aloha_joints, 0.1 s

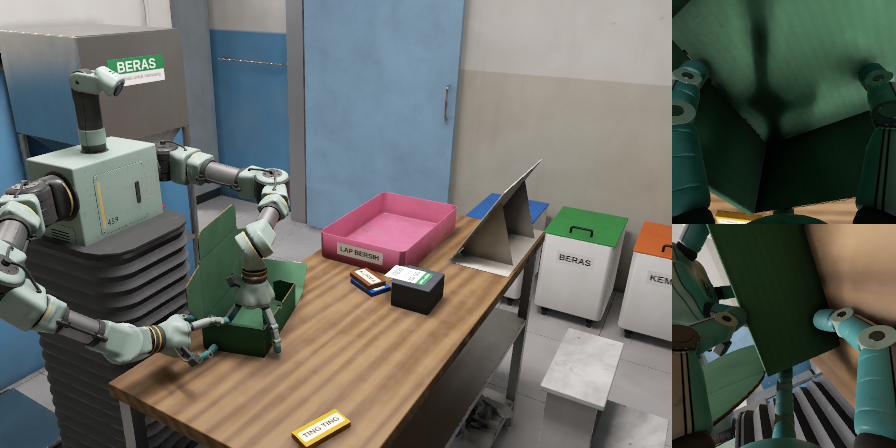R joints 93 50 -136 109 -129 -30 75, 448 -96 904, 19 93 -33, -72 -10 -69, 66, tips 0 -46 147, 35 19 147, -32 19 146. L joints 85 9 -98 80 -120 93 149, 520 -20 871, 1 -7 -100, -26 96 -6, 142, tips 0 79 148, 71 -39 147, -69 -41 147. Torso joints 360. Base. Camera 1270 -998 1664, -44 81 -38, 88 48 1
[1.491, 0.162, -1.702, 1.397, -2.087, 1.615, 2.595, 1.00, 0.000, 0.079, 0.148, 0.071, -0.039, 0.147, -0.069, -0.041, 0.147, 1.616, 0.867, -2.381, 1.901, -2.256, -0.521, 1.303, 0.47, 0.000, -0.046, 0.147, 0.035, 0.019, 0.147, -0.032, 0.019, 0.146, 0.360, 0.000, 0.000, 0.000]

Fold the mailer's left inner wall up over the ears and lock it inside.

[1.483, 0.166, -1.704, 1.403, -2.105, 1.603, 2.633, 1.00, 0.000, 0.080, 0.147, 0.068, -0.058, 0.143, -0.068, -0.041, 0.148, 1.619, 0.822, -2.416, 1.872, -2.251, -0.527, 1.371, 0.36, 0.000, -0.016, 0.141, 0.030, 0.028, 0.148, -0.027, 0.017, 0.146, 0.359, 0.000, 0.000, 0.000]
